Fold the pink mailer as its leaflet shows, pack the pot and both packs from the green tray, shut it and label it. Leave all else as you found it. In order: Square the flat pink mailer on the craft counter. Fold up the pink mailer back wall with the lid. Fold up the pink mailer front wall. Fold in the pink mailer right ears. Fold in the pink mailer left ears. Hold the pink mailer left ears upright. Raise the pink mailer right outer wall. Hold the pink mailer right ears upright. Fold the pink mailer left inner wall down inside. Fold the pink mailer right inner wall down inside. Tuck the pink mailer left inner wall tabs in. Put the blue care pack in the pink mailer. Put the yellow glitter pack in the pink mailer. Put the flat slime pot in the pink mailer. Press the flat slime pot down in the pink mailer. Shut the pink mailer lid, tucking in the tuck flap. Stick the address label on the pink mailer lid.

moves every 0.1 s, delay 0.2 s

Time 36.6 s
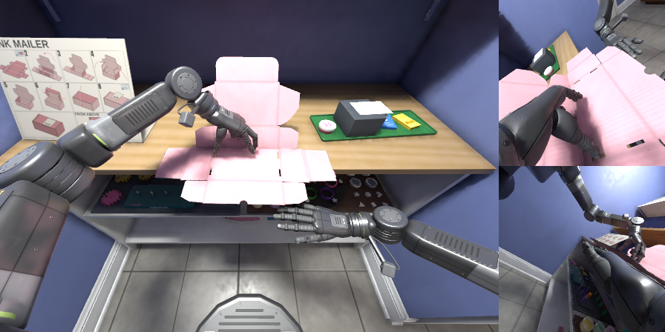C549 R525633296439579507422439510028t555604574i527641601m504653601r482645598l460623585e623585242 L483599348500600500400500496096t515512623i523396625m506394625r490460566l479461560e405566297 E500540

R467488497 L499509499
R482479497500501499500 L499509499
R494469497500501497500
R501463501500500495500e509467513 Lm500500501
R503461508500500494500e507465516
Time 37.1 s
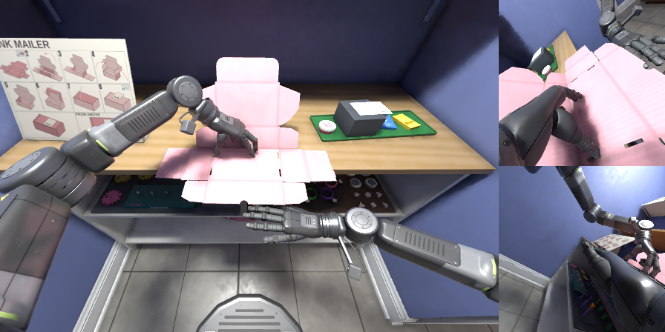C549 R509627295440580508421440511028t555604574i527641601m504653601r482645598l460623585e620585251 L483602349502600501400502496096t515513623i523396625m507394624r490460566l479461560e405568297 E500540

R503463515498500494500e502471516
R503467521494500495500e498478517 Lt501498501
R502472524490501495500 Li501498499m500498501
R501477526488502495500l498501498 Lt502497501i502498499
R501483527486503495500l497501498 Lt502496501
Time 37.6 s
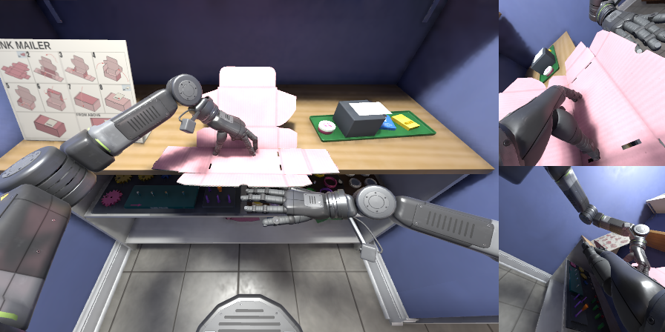C549 R511611301448585503416448514028t555604574i527641601m504653601r482645598l462622586e621571260 L483601350502600502400502495096t514514622i522395625m506394625r490460566l479461560e405567298 E500540

R500489527485504496500l496501498 Lt503496501i502497499
R500496526486504496500 Li502497499
R500503524487504495500 Lt503495502i502497499
R500505518490503496500 Lm502500501
R500503509l493502497 L500507497t501498501i500499500
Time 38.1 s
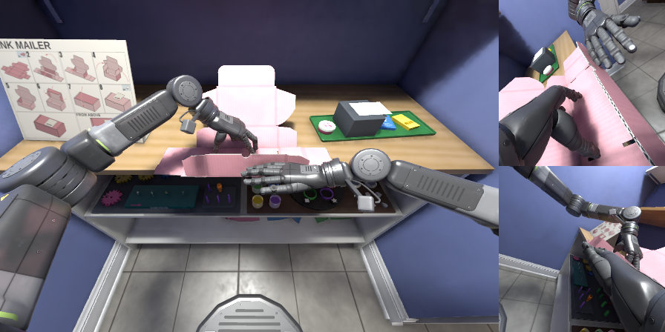C549 R511605311455588486413460528028t555604574i527641601m504653601r482645598l464621587e616568269 L483602350502600501400502495096t516512623i524395624m505392625r490460566l479461560e404568297 E500540

R503498497501500501500l493501498 Lt500498501i499501500m503501502
R508492485508499504500l492501498
R517481477510498504500
R528468474 Lt499499500m503501501
R536466483502502498500l498499500
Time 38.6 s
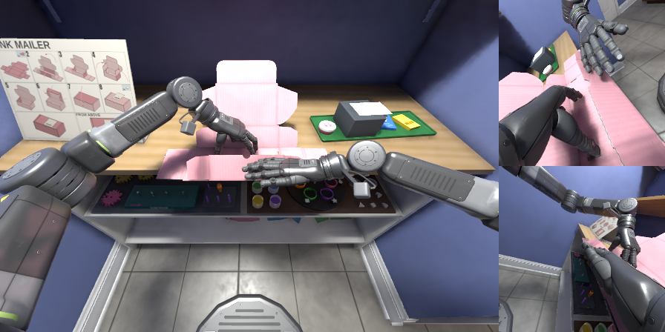C549 R513604310454588487413459527028t555604574i527641601m504653601r482645598l457624583e620567264 L483602349502600501400503495096t516511623i524395624m506392626r490460566l479461560e404568297 E500540

R541475498502506493500l502499501 Lm503502501
R543485511502509488500l504499502e513480475 Lt499500500
R544488516502511486500l504500502
R543488517503511486500l503500501
R541489517503511486500
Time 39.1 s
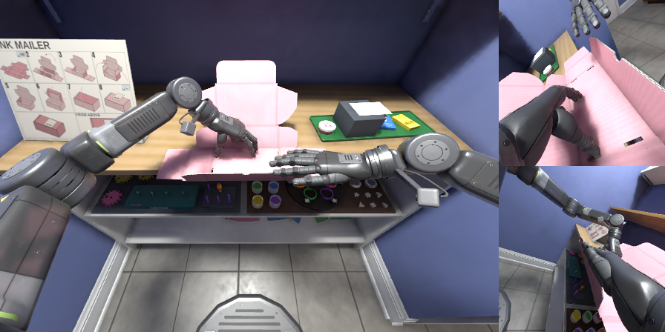C549 R533592309463593496412466533028t555604574i527641601m504653601r482645598l458623584e627558249 L483602349503600501400503495096t516512623i524395624m506393626r490460566l479461560e404568297 E500540

R536491520503511486500
R530494523502510487500
R523498528500509488500 Lm503502500
R516502534498509491500 Lt499500499
R510505538496508493500e489497530
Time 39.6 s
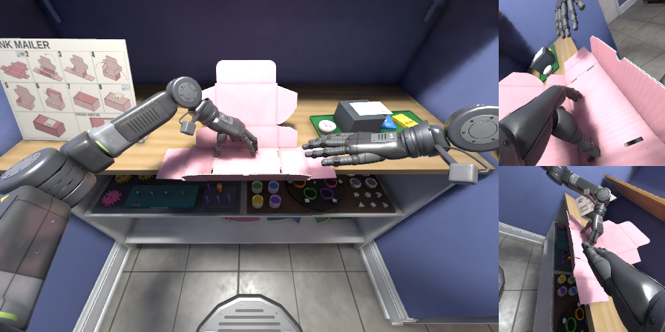C549 R553588320486599505414485549028t555604574i527641601m504653601r482645598l460623585e628555248 L483602349503600501400503495096t516512623i524395624m506393626r490460566l479461560e404568297 E500540

R505507542495508493500 Lt498499499
R501507544496508493500
R499509544496508493500 Lt498501499
R500509544496508493500 Lt499504499m503502502
R500509544496508493500 Lt499504499
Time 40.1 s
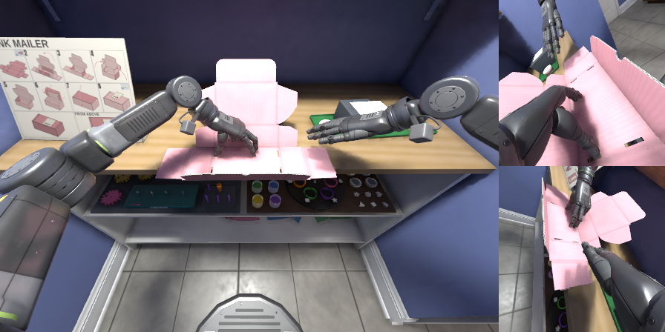C549 R558591340499600498421501562028t555604574i527641601m504653601r482645598l460623585e619553266 L483602349503600501400503495096t515512622i524395624m506393624r490460566l479461560e404568297 E500540

R499507535497506495500e476496530
R499503518499503497500 Lt501499501
Lt501497502
hold
Lm503503502
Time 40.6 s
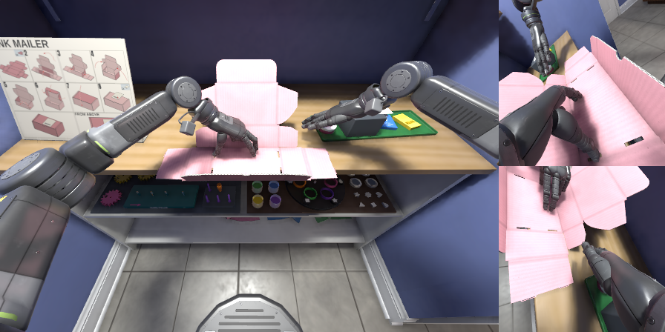C549 R558595356507599492428511569028t555604574i527641601m504653601r482645598l460623585e611552277 L483602349503600501400503495096t514515621i524395624m507393625r490460566l479461560e404568296 E500540

R499502500 Lt501497501m503503502
R497511507500499500500 Lt502497501
R495521514500498500500
R490523514500498500500 Lt502497501
R485518509 Lm503504501
